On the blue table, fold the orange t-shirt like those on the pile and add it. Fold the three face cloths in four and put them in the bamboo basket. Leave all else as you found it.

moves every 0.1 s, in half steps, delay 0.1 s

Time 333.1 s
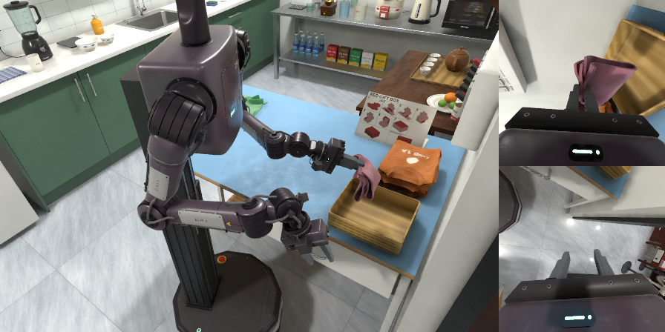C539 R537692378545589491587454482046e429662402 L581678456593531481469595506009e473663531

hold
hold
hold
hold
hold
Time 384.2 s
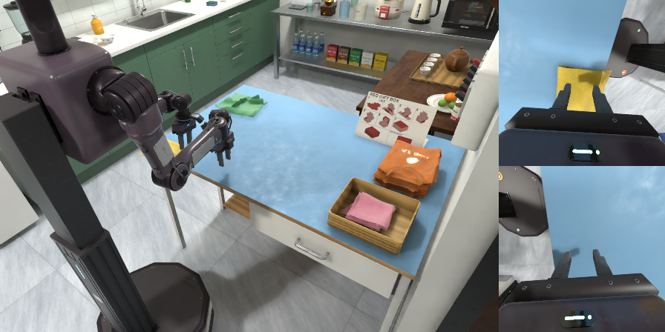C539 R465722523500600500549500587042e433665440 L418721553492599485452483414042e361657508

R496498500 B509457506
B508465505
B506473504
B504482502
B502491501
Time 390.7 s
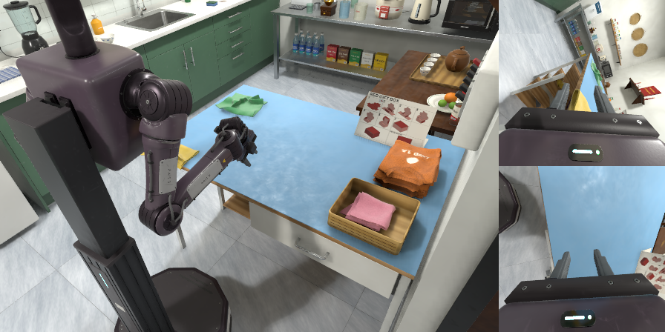C539 R490692491524588540546453576045e432661396 L350723590561516577540410487048e306653482

L496512500491494469500
L497514501491494469500
L498516499491494469500
L498518499491494469500
L499520497491496469500
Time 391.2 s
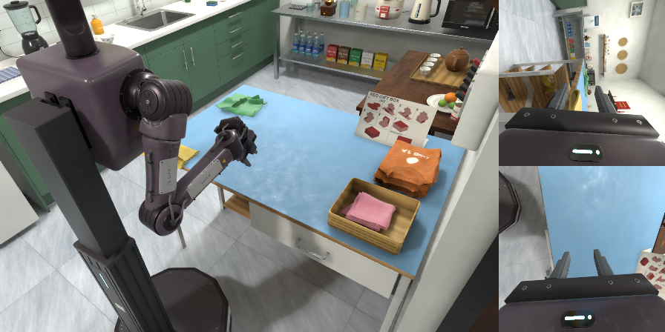C539 R490692491524588540546453576045e432661396 L349727591560505580515401496051e313657485

L508520498493498477500
L519520500496498488500
L525520501
L525516501
L514508500
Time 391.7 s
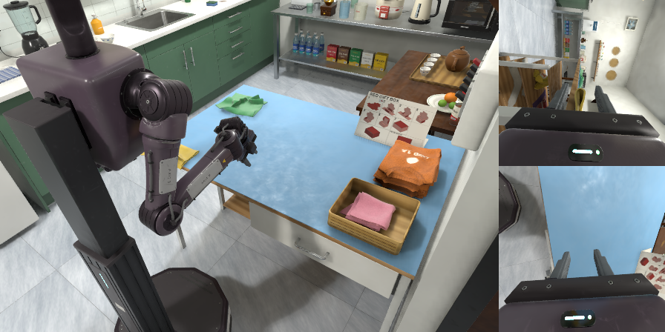C539 R490692491524589540546453576045e432661396 L354734591559500581500400500051e323660494

hold
L500498496
hold
L502498497
L508500495
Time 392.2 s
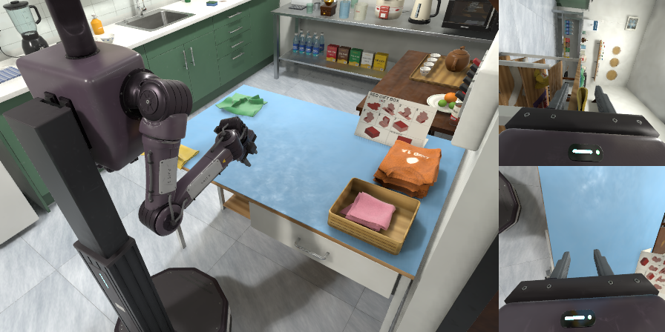C539 R490692491524588540546453576045e432661396 L354734591559500581500400500051e324660494

L517500492
L524498484
L526496481
L523496481503498499500
L519496484501498498490
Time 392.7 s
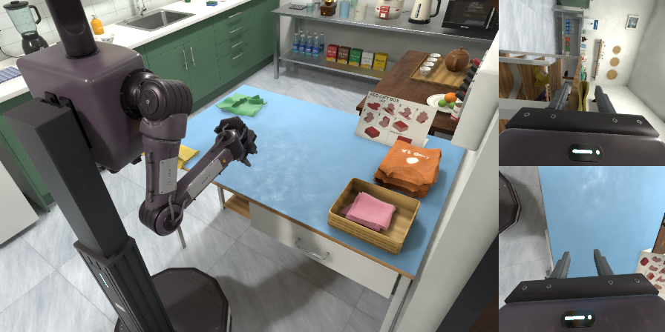C539 R490692491524588540546453576045e432661396 L360734588559500581500400500051e325662489

L514496490500500500500
L509496494
L505498496
hold
L501496498500500500460
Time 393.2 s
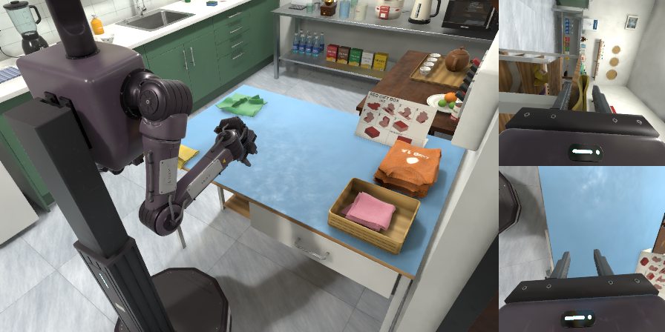C539 R490692491524588540546453576045e432661396 L362734586559500581500400500041e325662487

hold
L499498497
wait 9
L502500497
hold
hold
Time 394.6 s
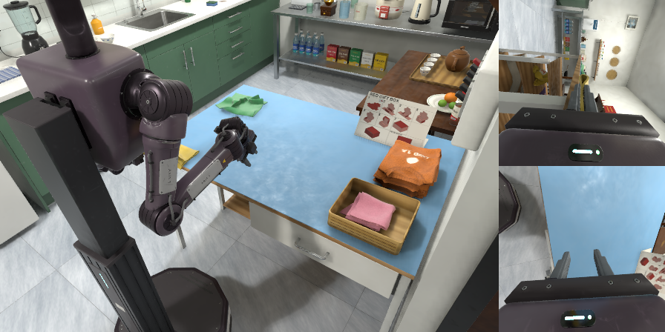C539 R490692491524588540546453576045e432661396 L362734586559500581500400500006e325662487

hold
L502494497504500505500
L502488497510500511500
L506482494513500517500
L507478493515500521500
L510476492519500523500
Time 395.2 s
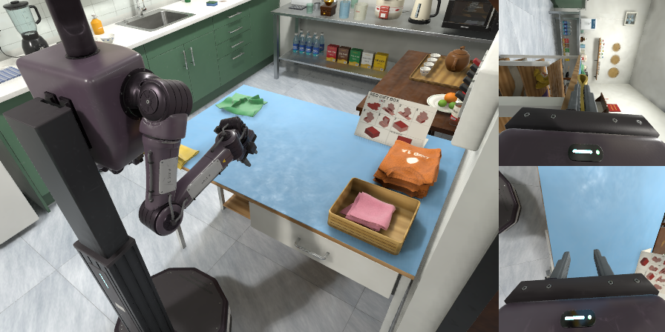C539 R490692491524589540546453576045e432661396 L363731586558500581510401493006e322662483

L514474490519500526500
L514474490521498527500
L511474490521498527500e479492485
L512476491520500529500e478492486
L514476490520500529500e483492485
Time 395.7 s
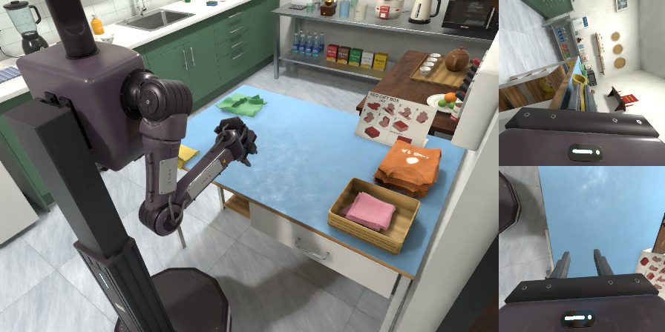C539 R490692491524588540546453576045e432661396 L366725584558500581534409476006e317660478

L514476490521498527500e485492486
L516476486521498527500e486492489
L518476485521500527500e487492487
L520476487518500528500
L520476487518500528500
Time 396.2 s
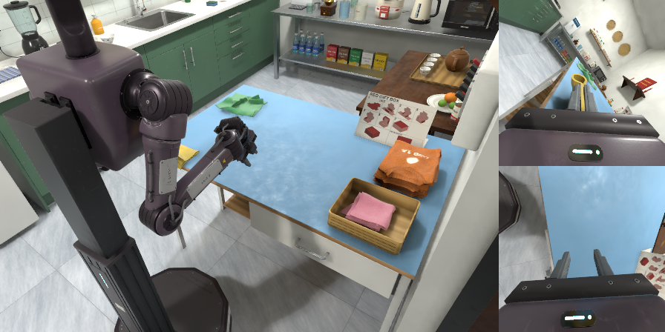C539 R490692491524588540546453576045e432661396 L370719581557500582556427461006e313658474

L519476484521500527500
L519476484521498527500
L522476483520498529500
L525474482518500528500
L525474482518500528500
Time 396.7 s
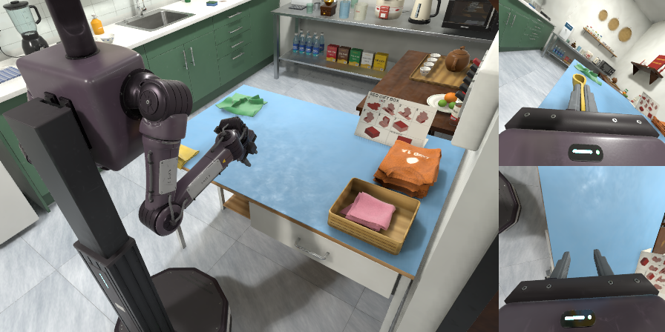C539 R490692491524588540546453576045e432661396 L376713577556500583573453450006e310655472

L525476482520500529500
L525478482521498527500
L523482481519498526500
L526486481518500528500
L526488481518500528500
